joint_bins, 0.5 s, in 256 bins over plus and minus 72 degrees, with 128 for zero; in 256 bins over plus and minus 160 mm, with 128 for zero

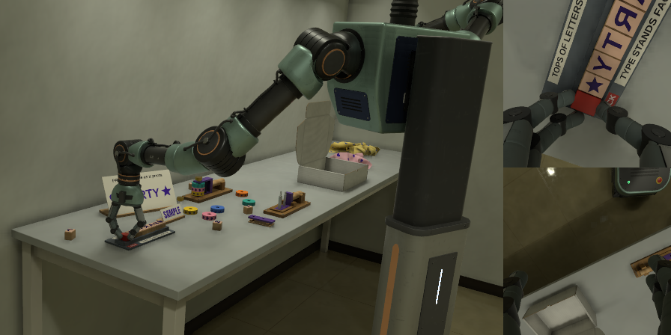R joints -16 126 104 122 -66 -78, 448 -462 1158, 0 0 -100, 0 100 0, 126, tips 0 -75 146, 12 74 147, -12 74 147. L joints 17 35 62 32 -82 28, 480 528 797, 3 3 -100, -72 -69 -4, 15, tips 0 17 145, 12 -20 147, -12 -10 144. Torso joints 784. Base. Camera -899 1079 1346, 80 -56 -22, -56 -83 8

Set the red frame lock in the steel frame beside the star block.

128 128 128 128 128 128 255 128 128 128 128 128 128 128 128 128 128 128 127 128 128 128 44 128 138 131 128 115 131 128 125 128 128 128 128 128
